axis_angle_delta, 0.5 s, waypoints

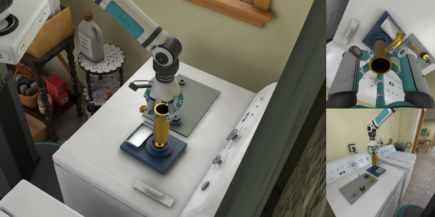R 683 -163 230, -1 0 -100, 58 81 0, 49, tips 0 -32 145, 30 -10 146, 19 26 146, -20 26 146, -31 -10 145. Base. Camera 791 -1041 1190, -8 68 -73, 98 17 5

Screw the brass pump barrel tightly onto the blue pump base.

position: -0.2 -0.3 -2.3; rotation: 0.03 0.18 -0.98 3.1; gripper: 3.4; thumb: 0.0 2.6 -1.4; index: -3.5 1.2 -2.3; middle: -2.5 -3.0 -2.5; ring: 2.3 -3.1 -2.3; little: 3.6 1.2 -2.2
base: 0.0 0.0 0.0
